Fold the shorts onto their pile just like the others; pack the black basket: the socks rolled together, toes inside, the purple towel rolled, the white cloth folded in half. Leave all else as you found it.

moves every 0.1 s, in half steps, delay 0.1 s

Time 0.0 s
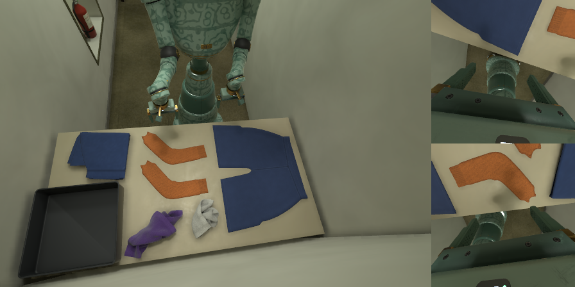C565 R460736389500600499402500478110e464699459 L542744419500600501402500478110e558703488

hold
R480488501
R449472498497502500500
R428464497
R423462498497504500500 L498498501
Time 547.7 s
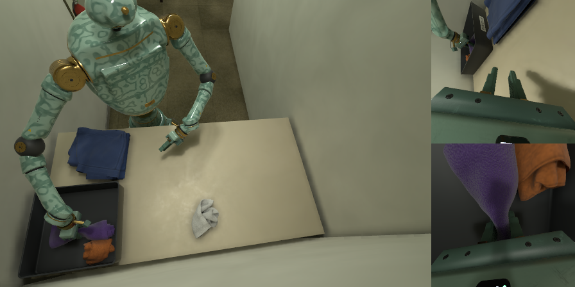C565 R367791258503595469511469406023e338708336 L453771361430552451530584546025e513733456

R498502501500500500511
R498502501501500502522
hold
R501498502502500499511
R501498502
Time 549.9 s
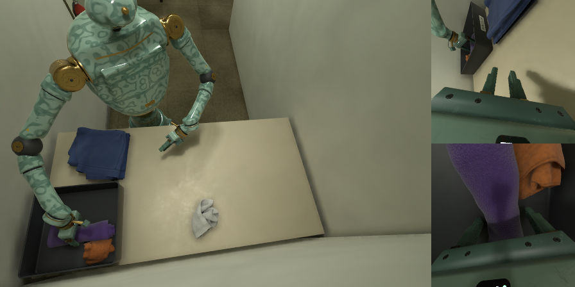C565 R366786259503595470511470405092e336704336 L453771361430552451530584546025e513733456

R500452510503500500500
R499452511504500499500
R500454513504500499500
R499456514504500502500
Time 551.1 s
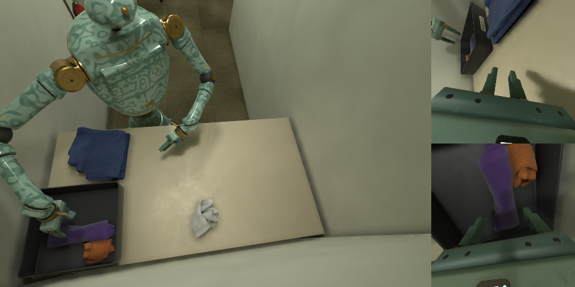C565 R364756267502597478511478403080e323683337 L453771361430552451530584546025e513733456

R491458515503500500500
R495474509503500500500
hold
hold
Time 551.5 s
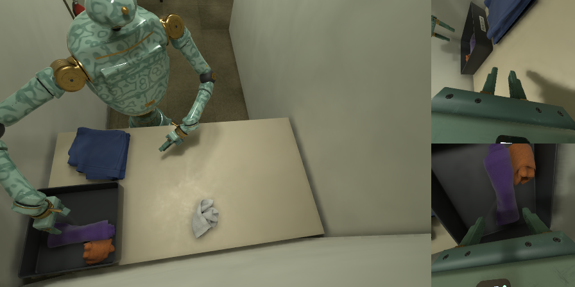C565 R363750269502598479511479403080e322678338 L453770361430552451530584546025e513733456

hold
hold
hold
B502503500
B506508500
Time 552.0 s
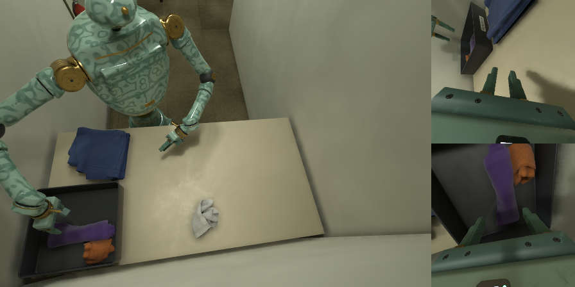C565 R363751269502598480511479403080e322678338 L453770361430552451530584546025e513733456

B510514500
B513520500
B517525500
B521530499
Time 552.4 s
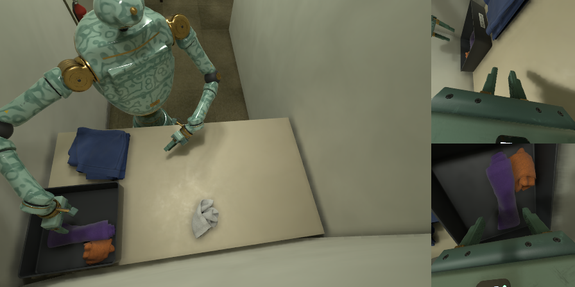C565 R373751270502598480511479403080e332678339 L463770362430552451530584546025e523733457

B524534499
B526538500
B528541500
B530543500
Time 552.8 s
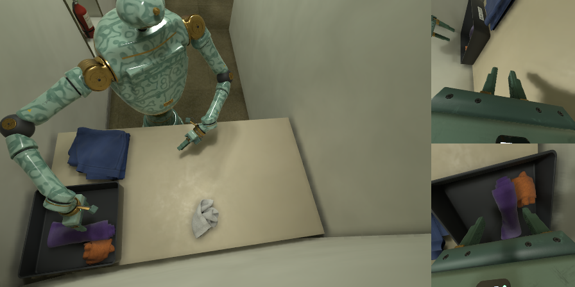C565 R390751272502598480511480403080e346678341 L480771364430552451530584546025e537733459

B531545499
B531545500
B531545500
B531545500
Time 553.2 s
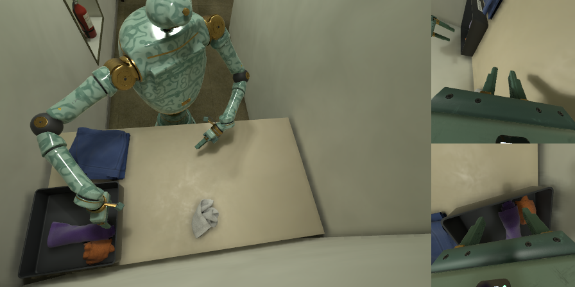C565 R413751275502598480511479403080e369678343 L503771366430552451530584546025e560733461

B531544499
B528540499
B526538500
B524535500
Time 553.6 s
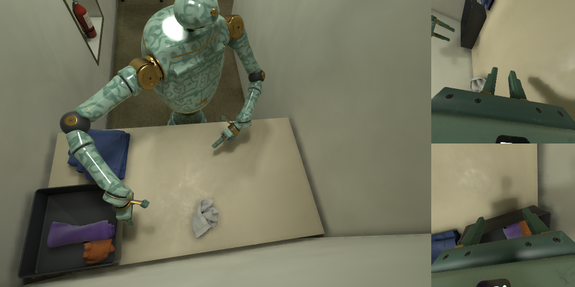C565 R437751277502598480511479403080e396678346 L528771368430552451530584546025e588733464

B521531500
B518525500
B514520500
B510515499
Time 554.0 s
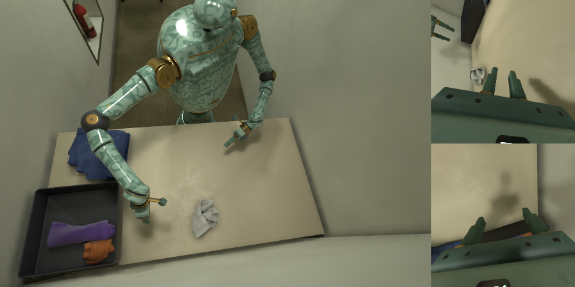C565 R450751279502598480511479403080e407678347 L541771370430552451530584546025e599733465

B506509499
hold
hold
hold
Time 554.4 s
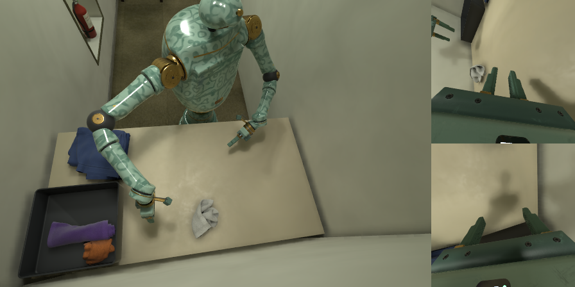C565 R454751279502598480511479403080e412678348 L544771370430552451530584546025e605733465

hold
hold
hold
hold
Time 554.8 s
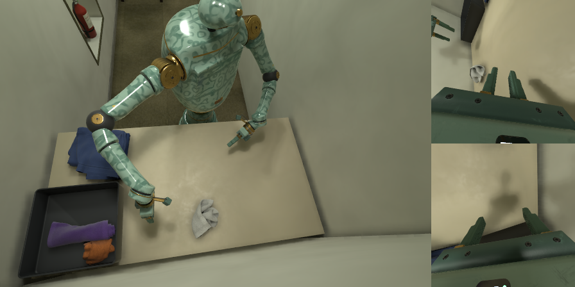C565 R454751279502598480511479403080e412678348 L544771370430552451530584546025e605733465

R501500502500498500497
R508500504496486501500
R517502504491474502500
R521504506490468500500
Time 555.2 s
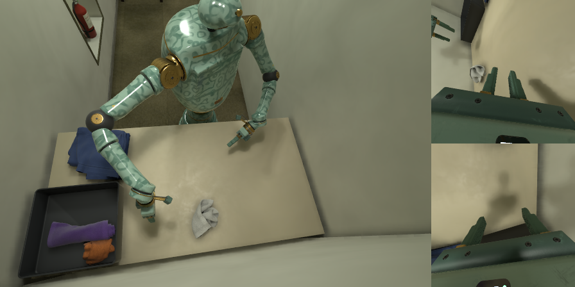C565 R455751279503597478518477404077e412678348 L544771370430552451530584546025e605733465

R521504506490468500497
R519504508490468500500
R521504506490468500500
R521504506490468500500
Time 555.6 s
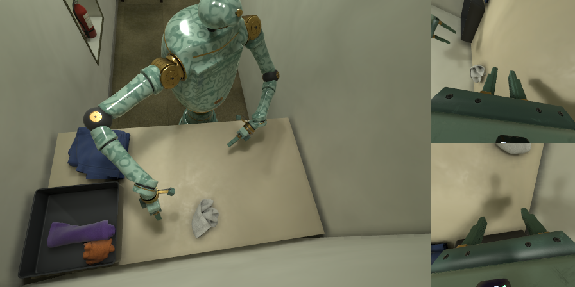C565 R459752281509595472540471413074e411675349 L544771370430552451530584546025e605733465

R519504508490468500496
R519504508490468500500
R521502506490468500500
R522504508490468500500
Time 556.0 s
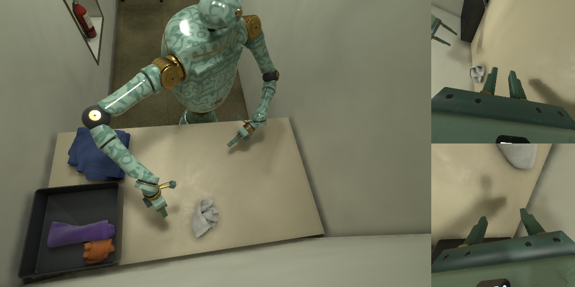C565 R464753282515593467560465428070e411673350 L544771370430552451530584546025e605733465

R522504508490468500496
R522504508490468500500
R522504508490468500500
R519504508490468500500
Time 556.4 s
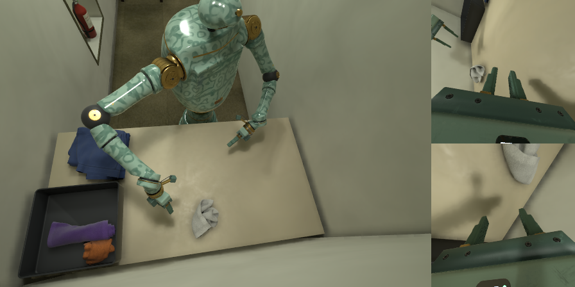C565 R469754284524590465577460450066e410673350 L544771370430552451530584546025e605733465

R520502509490468500496
R520502509490468500500
R520504509490468500500
R522504508490468500500
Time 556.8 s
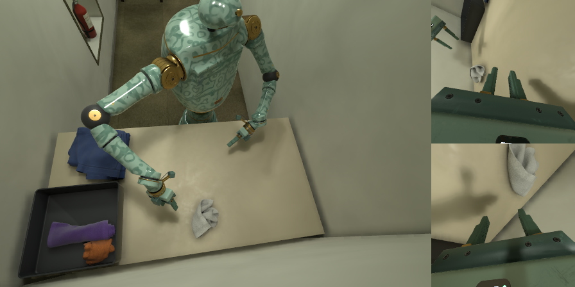C565 R473755285532588464587458473062e410673350 L544771370430552451530584546025e605733465

R522504508490468500496
R520504509491468502500
R522504511490466500500
R522504511490468500500
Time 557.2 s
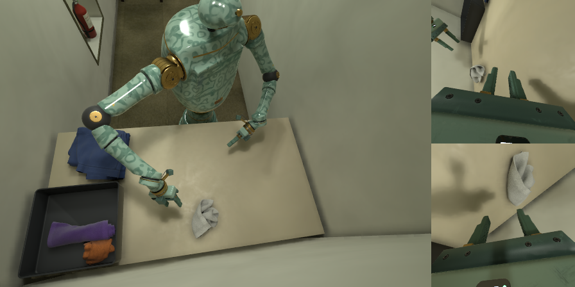C565 R478756287540586467591457499058e410674350 L544771370430552451530584546025e605733465

R520504509490468500496
R520504509490468500500
R520504509490468500500
R520504512490468500500
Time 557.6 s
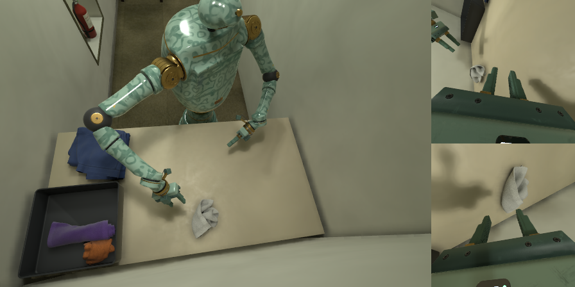C565 R482757289546584470589459520054e411676349 L544771370430552451530584546025e605733465

R522504511490468500496
R520504509490466500500
R519502510490468500500
R512502508493482501500
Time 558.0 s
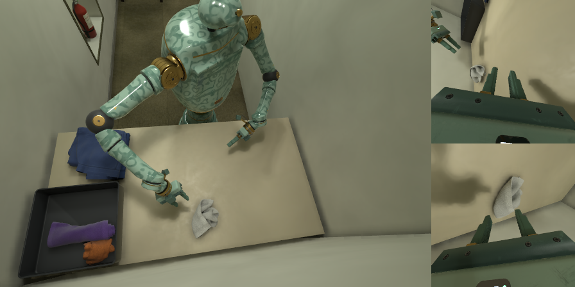C565 R487758291553582477580462547050e412680349 L544771370430552451530584546025e605733465

R503500503498494501500
hold
R500498500
hold
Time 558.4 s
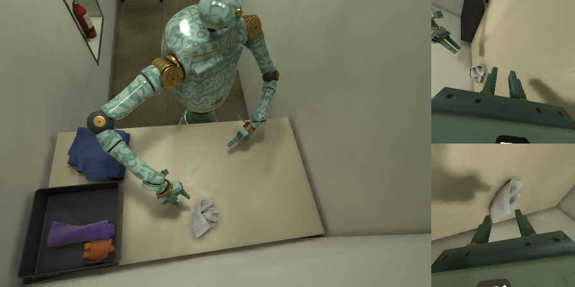C565 R487758292553582477579463549050e412680349 L544771370430552451530584546025e605733465

hold
L502500465492488496505
L504502427485478491510
L506504412484474490500
L507504411481472490505
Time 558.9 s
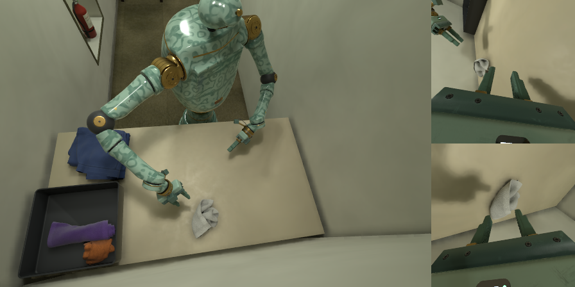C565 R487758292553582477579463549050e412680349 L545771360437551441529585543035e602734462

L507502411481470490500
L508502413481470490505
L510502411481470490500
L510502411481470490505
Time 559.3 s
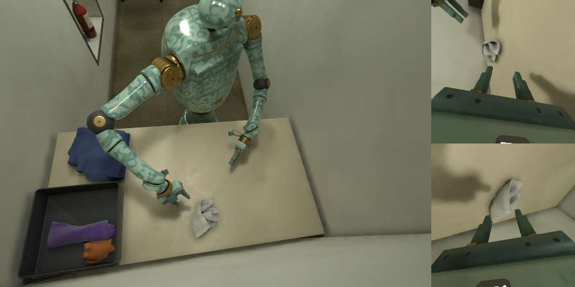C565 R487758292553582477579463549050e412680349 L546772341455546423527589537045e591737454

L510500411481470490500
L508502421482472491500
L503502453491482495500
L502500483
